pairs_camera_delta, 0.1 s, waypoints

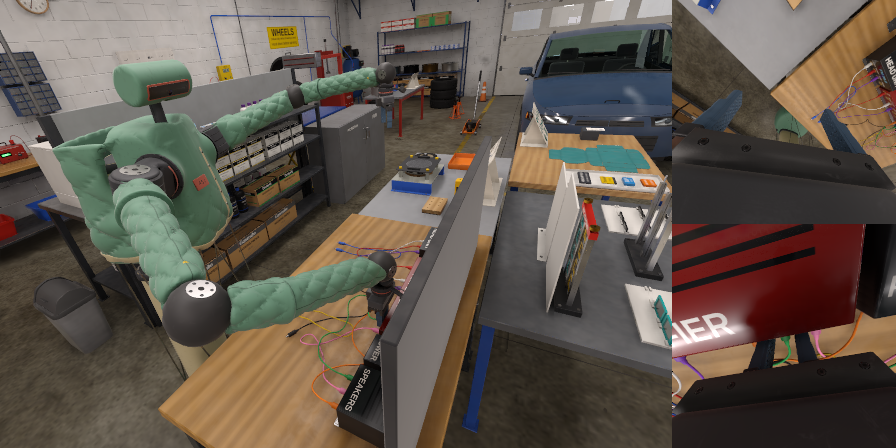R 147 301 1011, 9 87 49, -48 47 -74, 26. L 235 -474 1496, 9 87 49, 10 48 -87, 110. Base. Camera 814, -10 -87 -49

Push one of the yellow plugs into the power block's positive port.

R: position x=-14 y=-34 z=-19 rotation rx=-0.1 ry=+0.6 rz=+0.2 | L: position x=+0 y=+0 z=+1 rotation rx=+0.0 ry=+0.2 rz=+0.1 | base forward=+0 left=+0 turn_left=+0.0
